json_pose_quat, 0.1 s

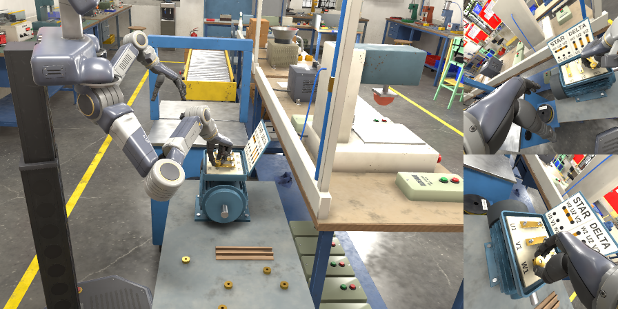R 477 -126 993, 0 0 -100, 91 42 0, 17, tips 13 31 124, 24 60 125, 7 65 125, -10 43 56, -22 41 51. L 351 88 1182, 0 0 -100, -100 0 0, 96, tips 15 12 123, 21 -106 124, 4 -106 125, -13 -107 122, -28 -104 102. Base. Camera 10 -1350 1631, 36 83 -42, 93 -37 5
{"right": {"position": [0.477, -0.126, 0.993], "rotation": [0.002, -0.539, -0.843, 0.001], "gripper": 0.017, "thumb": [0.013, 0.031, 0.124], "index": [0.024, 0.060, 0.125], "middle": [0.007, 0.065, 0.125], "ring": [-0.010, 0.043, 0.056], "little": [-0.022, 0.041, 0.051]}, "left": {"position": [0.351, 0.088, 1.182], "rotation": [0.000, 0.707, -0.707, -0.001], "gripper": 0.096, "thumb": [0.015, 0.012, 0.123], "index": [0.021, -0.106, 0.124], "middle": [0.004, -0.106, 0.125], "ring": [-0.013, -0.107, 0.122], "little": [-0.028, -0.104, 0.102]}, "base": [0.000, 0.000, 0.000]}

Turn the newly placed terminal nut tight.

{"right": {"position": [0.478, -0.128, 0.993], "rotation": [0.001, -0.540, -0.842, 0.002], "gripper": 0.002, "thumb": [0.021, 0.053, 0.117], "index": [0.022, 0.053, 0.122], "middle": [0.006, 0.051, 0.120], "little": [-0.022, 0.041, 0.050]}, "base": [0.000, 0.000, 0.001]}
